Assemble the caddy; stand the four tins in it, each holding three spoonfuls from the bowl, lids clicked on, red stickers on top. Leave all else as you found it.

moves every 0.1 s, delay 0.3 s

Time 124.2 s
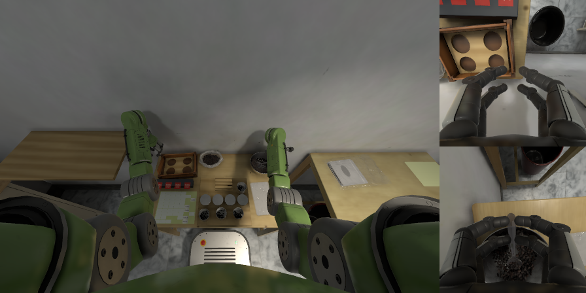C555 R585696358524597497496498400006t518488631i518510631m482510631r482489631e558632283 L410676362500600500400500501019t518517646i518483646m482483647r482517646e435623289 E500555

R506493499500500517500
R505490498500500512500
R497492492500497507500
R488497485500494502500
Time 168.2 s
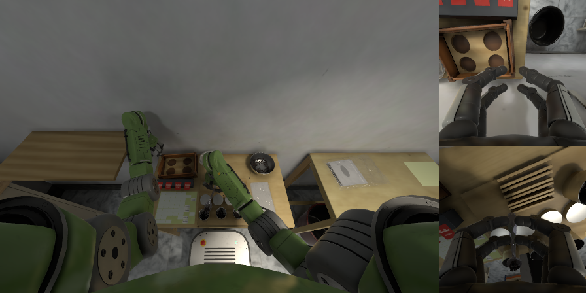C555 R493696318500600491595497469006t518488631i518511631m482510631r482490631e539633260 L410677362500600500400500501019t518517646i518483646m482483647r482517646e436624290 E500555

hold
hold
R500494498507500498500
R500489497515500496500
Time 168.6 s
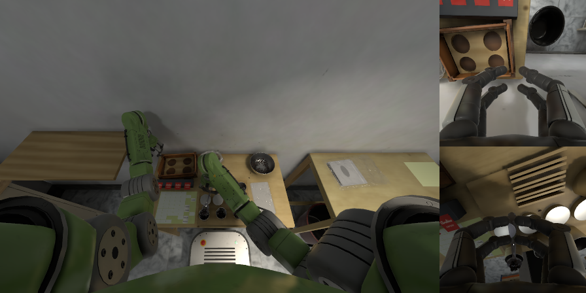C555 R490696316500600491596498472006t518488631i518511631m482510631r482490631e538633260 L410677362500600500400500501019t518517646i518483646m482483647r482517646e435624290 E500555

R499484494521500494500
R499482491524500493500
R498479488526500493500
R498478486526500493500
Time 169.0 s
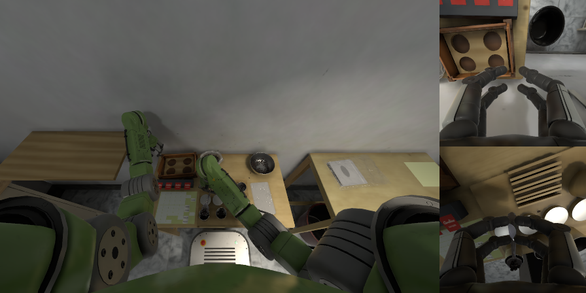C555 R490694316503600502596498472006t518488631i518511631m482510631r482490631e539634256 L410677362500600500400500501019t518517646i518483646m482483647r482517646e436624289 E500555

R497479484526500493500
R496480482526500493500
R495482479526500492500
R494484478525500492500
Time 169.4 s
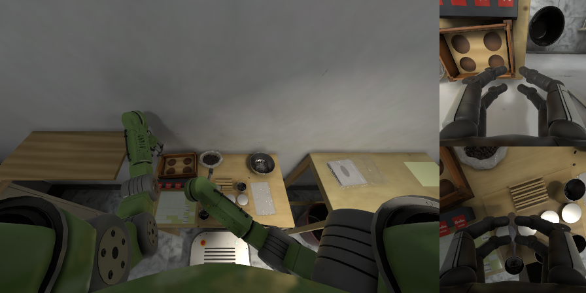C555 R489684312514590541596499471006t518488631i518511631m482510631r482490631e547635246 L410677362500600500400500501019t518517646i518483646m482483647r482517646e435624290 E500555

R495487480522500494500
R496489484516500495500
R499486494
R504481505499502501500
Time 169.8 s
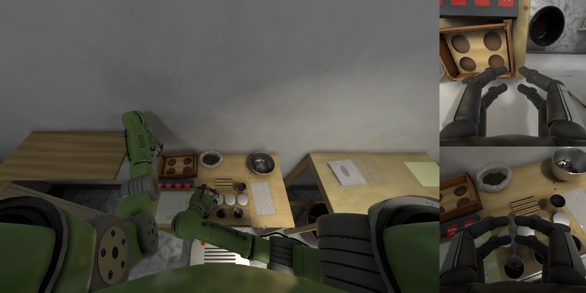C555 R487676305521570568596500471006t518488631i518511631m482510631r482490631e549635244 L410677362500600500400500501019t518517646i518483646m482483647r482517646e435624290 E500555

R518480518494510506500
R532484527492519510500
R547495533491530515500
R559506534490539519500
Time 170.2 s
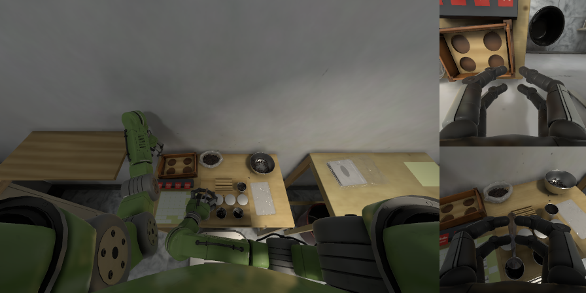C555 R487670303523560577596500470006t518488631i518511631m482510631r482490631e548634244 L410677362500600500400500501019t518517646i518483646m482483647r482517646e436624290 E500555

R562512530490544521500
R559514525490546522500
R553516518489546522500
R546517514489547522500
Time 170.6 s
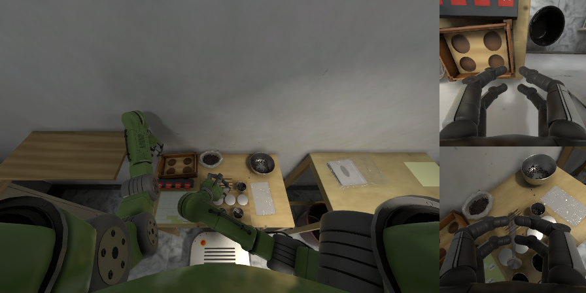C555 R508668317537578551569514429006t518488631i518510631m482510631r482490631e549633245 L410677362500600500400500501019t518517646i518483646m482483647r482517646e435624290 E500555

R537517509491547521500
R530517505493547519500
R522516501496546516500
R516516499500547513500
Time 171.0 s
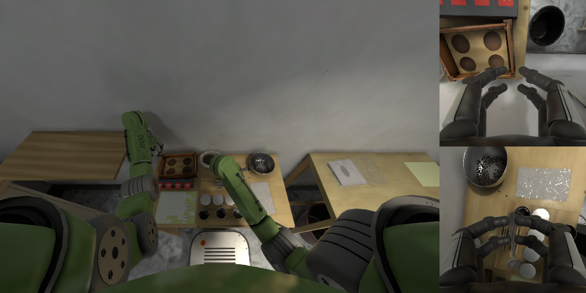C555 R529676324530595512503512401006t518488631i518510631m482510631r482490631e547634251 L410677362500600500400500501019t518517646i518483646m482483647r482517646e435624290 E500555

R509517499505547508500
R503519502507546504500
R497520508508546502500
R493520515508546502500
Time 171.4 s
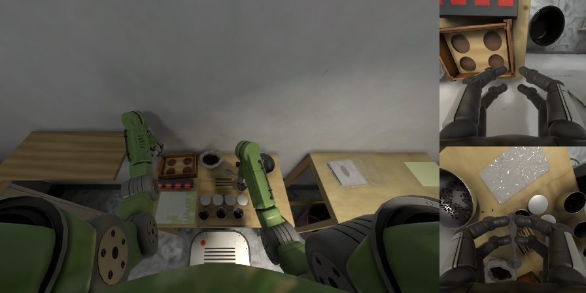C555 R536683324511599495444502417006t518488631i518510631m482510631r482490631e548637253 L410677362500600500400500501019t518517646i518483646m482483647r482517646e435624289 E500555

R489520524508546502500
R487520532508546502500
R487519539508544501500
R489518543508540501500
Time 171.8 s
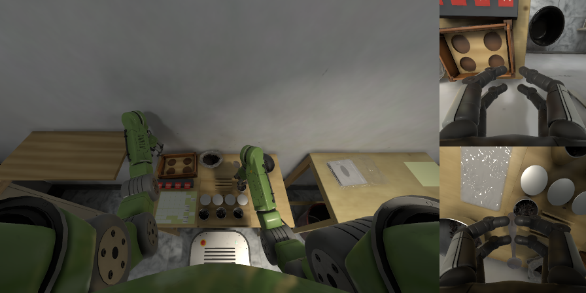C555 R536691328504600501404505471006t518488631i518510631m482510631r482490631e549643253 L410677362500600500400500501019t518517646i518483646m482483647r482517646e435624290 E500555

R492521538506530501500
R495524528505520501500
R498526517503511501500
R500525508
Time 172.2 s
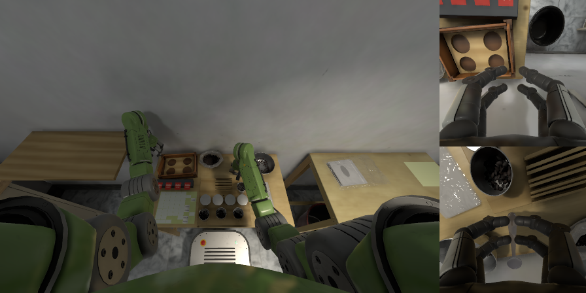C555 R530700344506599508406503534006t518488631i518510631m482510631r482490631e545644264 L410677362500600500400500501019t518517646i518483646m482483647r482517646e435624289 E500555

R501519502
R501513500i500499499m500499499r500501499
Rt500497500i500503500m500503500r500497500
R501503498t500491500i500510500m500510500r500490500
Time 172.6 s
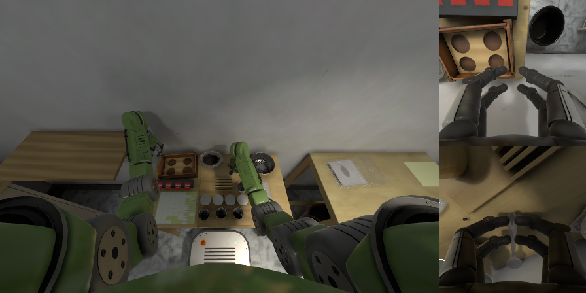C555 R529712353507599510415501552006t518488631i518510631m482510631r482490631e544642272 L410677362500600500400500501019t518517646i518483646m482483647r482517646e435624289 E500555

R501503498t500487502i500514500m500514500r500486500
Rt500489501i500513500m500512500r500488500
Rt500490501i500511501
Rt500492501i500508501
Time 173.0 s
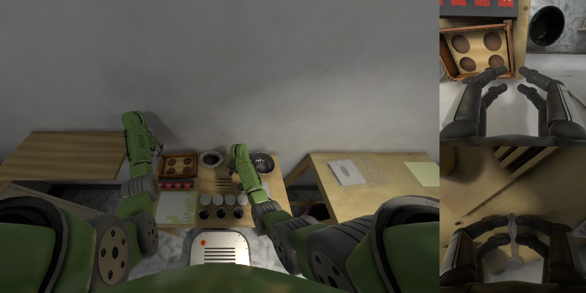C555 R529714354507599511414500552012t518486630i518513630m482513631r482487631e544642273 L410677362500600500400500501019t518517646i518483646m482483647r482517646e435624290 E500555

Rt500494502
Rt500496502
hold
Rt500498502
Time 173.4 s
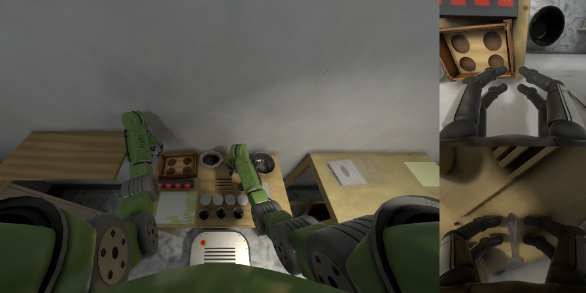C555 R529714354506599511414500552035t518474630i518525630m482524631r482475631e544642272 L410677362500600500400500501019t518517646i518483646m482483647r482517646e436624289 E500555

Ri500502502
Rt500499502i500501502
Rt500502500i500499500m500497499r500503499
Rt500505499i500495499m500494498r500506498
R501501498t500507498i500491497m500491496r500509496 L502499498t500504500i500497500m500496500r500504500
R501495498m500494497r500506497 L510501493t500509500i500491500m500491500r500510500
R501485499t500502500i500497500m500499500r500501500 L520503487t500514500i500486500m500486500r500514500
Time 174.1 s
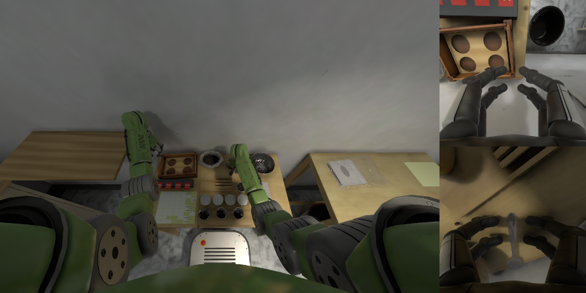C555 R529714354506599511414500552038t518473630i518527630m482523630r482476630e544642272 L410677362500600500400500501019t518517646i518483646m482483647r482517646e435624290 E500555

R501473499t500496502i500505503m500508503r500492503 L531504479t500516500i500483500m500483500r500517500
R501465498 L541506473t500512500i500487500m500487500
R503468498 L537506475r500508500
R502482499 L520503487
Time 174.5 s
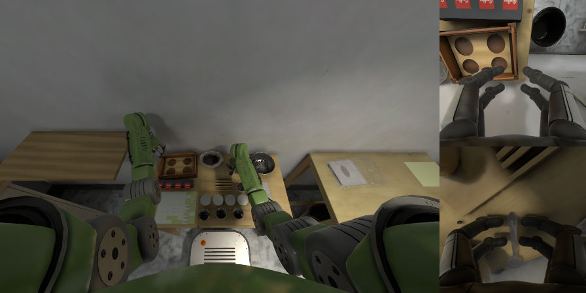C555 R529711353507599511414500552024t518479629i518519628m482517627r482483628e544642271 L414678359500600500400500501035t518526646i518475647m482475647r482525646e438626286 E500555

L505501497
hold
R500500500
hold
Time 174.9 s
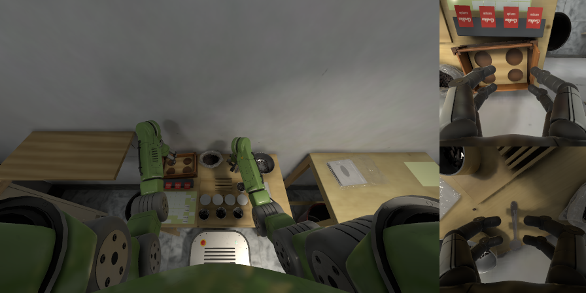C555 R529700353506599511414500552034t518475631i518525631m482525630r482475630e543642272 L426680351499600501400499501059t518538646i518463647m482463647r482537646e444631277 E500555

hold
R501488498 L510500492
R501477499 L522503486
R506468498 L534506478
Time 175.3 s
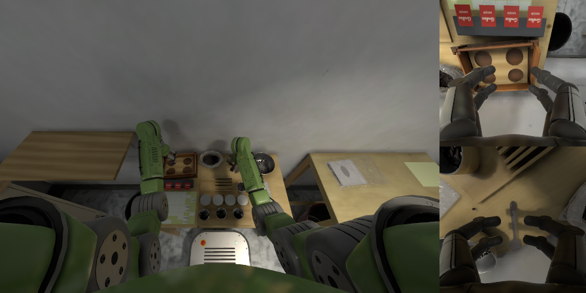C555 R530700353507599511414500552034t518475631i518525631m482525630r482475630e544642271 L427680351500600500400500501059t518538646i518462647m482462647r482538646e444631276 E500555

R515466493 L543508472
R531471487499499501500 L548509468
R545481482498498501500 L550509467
R552487479497498501500 L551509467
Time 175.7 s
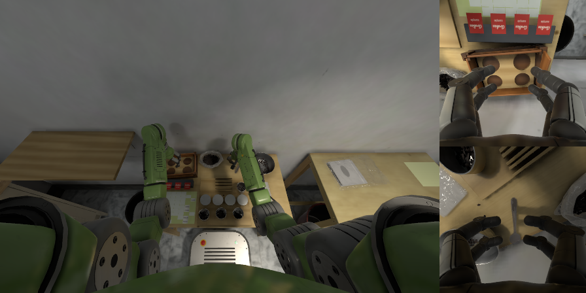C555 R530692353507599511414500552034t518475631i518525631m482525630r482475630e544641271 L435681346500600500400500501059t518538646i518462647m482462647r482538646e447633271 E500555

R554489479 L551509467
R554490479497499500500 L551510467
R553490479497498500500 L551510467
R553490478497498500500 L550510468
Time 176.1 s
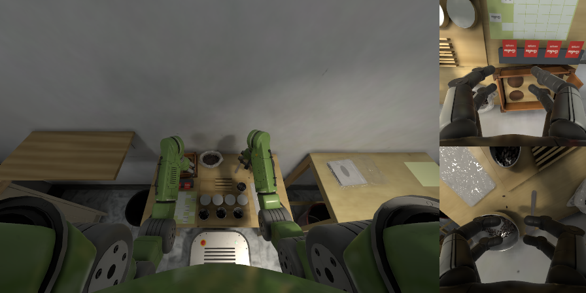C555 R549682346504599509413499549034t518475631i518525631m482525630r482475630e550641265 L458686331499600501400499501059t518538646i518462647m482462647r482538646e453639254 E500555

R553489478 L550510468
R553489478498499500500 L548509468
R553489478497498500500 L544508471
R553489478497498500500 L535507477
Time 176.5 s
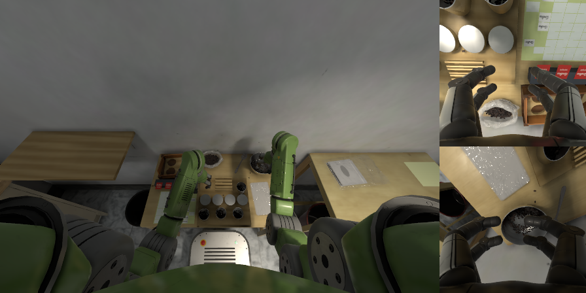C555 R572677337503600507412499547034t518475631i518525631m482525630r482475630e555640261 L479690317499600501400499501059t518538646i518462647m482462647r482538646e453641246 E500555

R553489479498499500500 L524504485
R553489479498499500500e517484504 L512502492e501502501
R553489478498498500500
R550489479498498500500
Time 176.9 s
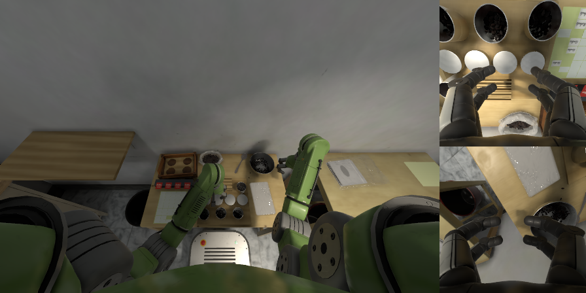C555 R591673329502600504411500545034t518475631i518525631m482525630r482475630e558637261 L495693307499600500400499501059t518538646i518462647m482462647r482538646e452642245 E500555

R545491481498499500500
R535492485
R523494489499500499500
R511497494e505491501 Le500501500
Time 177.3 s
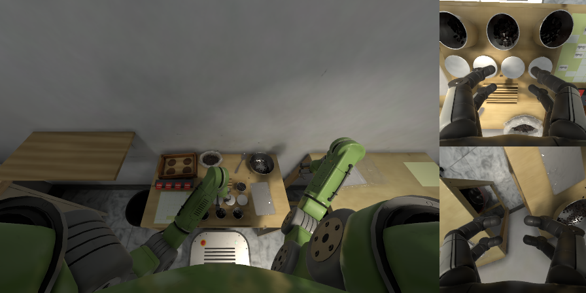C555 R615669320500600502410499543034t518475631i518525631m482525630r482475630e569631264 L498694305500600500400500501059t518538646i518462647m482462647r482538646e452643245 E500555

hold
hold
R498499499500500500500
hold
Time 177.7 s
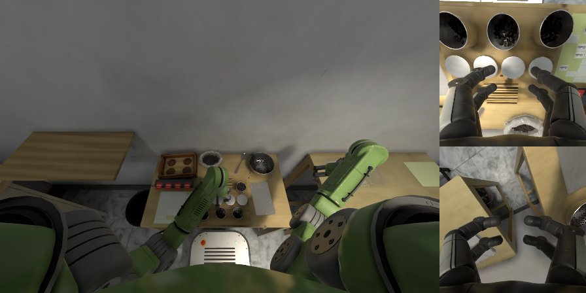C555 R624668316500600500410500543034t518475631i518525631m482525630r482475630e571628265 L498694306500600500400500501059t518538646i518462647m482462647r482538646e452644245 E500555

hold
hold
hold
R498499499
hold
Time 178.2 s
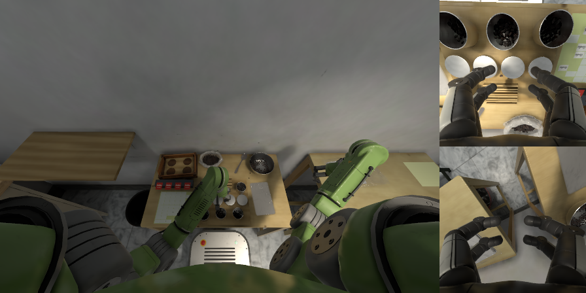C555 R624668316500600500410500543034t518475631i518525631m482525630r482475630e571628265 L498695306500600500400500501059t518538646i518462647m482462647r482538646e452644245 E500555

R498498499
hold
R499499499
hold
hold
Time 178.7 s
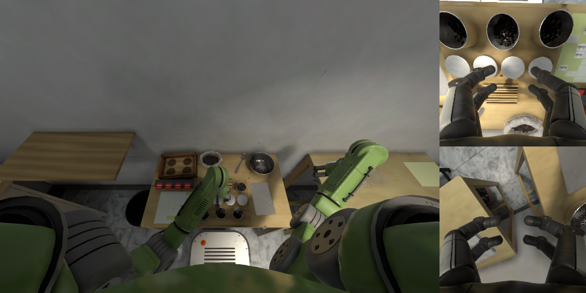C555 R624668316500600500410500543034t518475631i518525631m482525630r482475630e571628265 L498695306500600500400500501059t518538646i518462647m482462647r482538646e452644245 E500555

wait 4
L498511499
L498522499
L499527499
L499526499
L499521499
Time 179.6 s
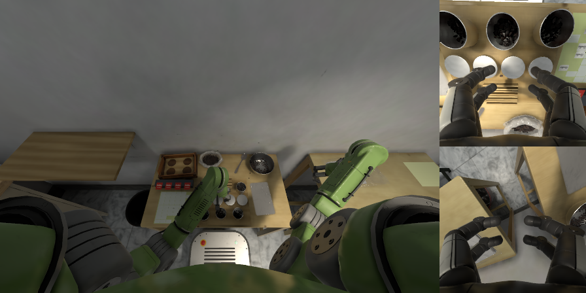C555 R624668316500600500410500543034t518475631i518525631m482525630r482475630e571628265 L498696306500600500400500501059t518538646i518462647m482462647r482538646e452644245 E500555

L499515498
L499508499
L499502499
hold
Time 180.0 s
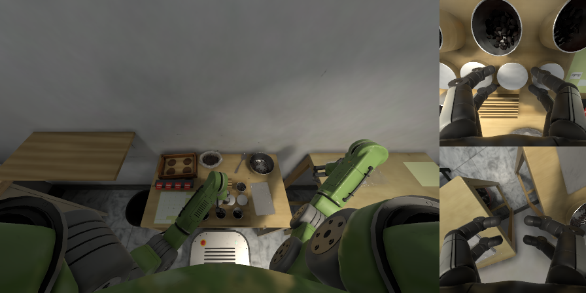C555 R624668316500600500410500543034t518475631i518525631m482525630r482475630e571628264 L498708306499600500400499501059t518538646i518462647m482462647r482538646e452646244 E500555

Lt500497500i500503500m500503500r500497500
Lt500495500i500505500m500505500r500495500
Lm500505500
Lt500496500i500505500m500505500r500495500
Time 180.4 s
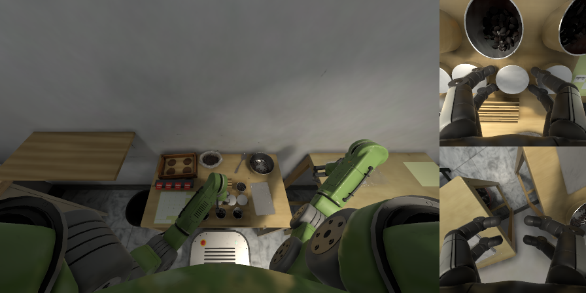C555 R624668316500600500410500543034t518475631i518525631m482525630r482475630e571628265 L498709305500600500400500501059t518538646i518462647m482462647r482538646e451646244 E500555

Lt500496500i500505500m500505500r500495500
Lt500496500i500505500m500505500r500495500
Lt500501500i500501500m500501500r500500501
Lt500492498i500512497m500513497r500488497
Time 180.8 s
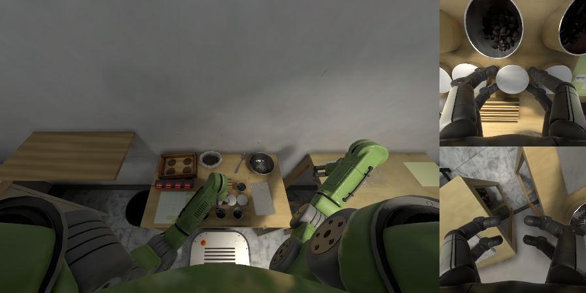C555 R624668316500600500410500543034t518475631i518525631m482525630r482475630e571628265 L498709305500600500400500501048t518532646i518468647m482468647r482532646e451646244 E500555

Lt500483495i500525492m500525492r500475492
Lt500476492i500533487m500533487r500466487
Li500532488
Lt500478493
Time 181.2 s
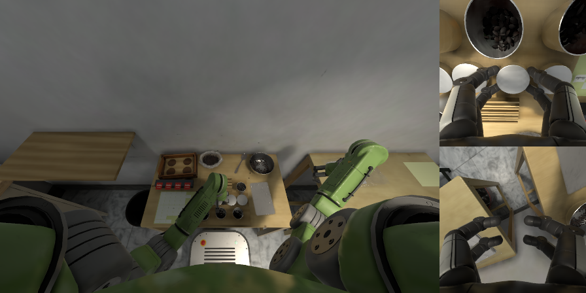C555 R624668316500600500410500543034t518475631i518525631m482525630r482475630e571628265 L498709305500600500400500501044t518531646i518471646m482471646r482530646e451646244 E500555

hold
hold
L499489499
L499477499
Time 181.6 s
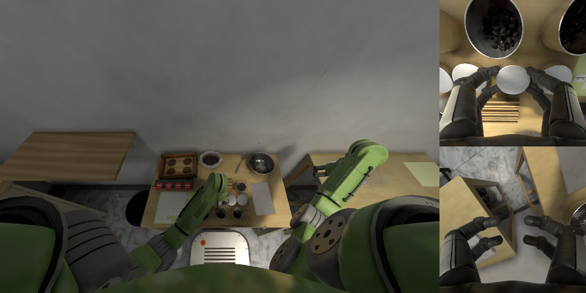C555 R624668316500600500410500543034t518475631i518525631m482525630r482475630e571628265 L498709305500600500400500501041t519529645i518472646m482472646r482529646e451646244 E500555

L500466500
L502461501
L512466508
L522477516
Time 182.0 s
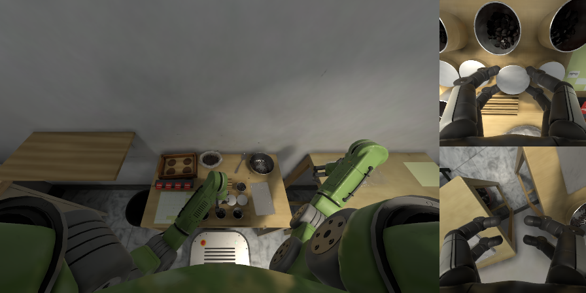C555 R624668316500600500410500543034t518475631i518525631m482525630r482475630e571628264 L498703305500600500400500501041t519529645i518472646m482472646r482529646e451645244 E500555

L531487523
L534494525
L535498526
L535498525
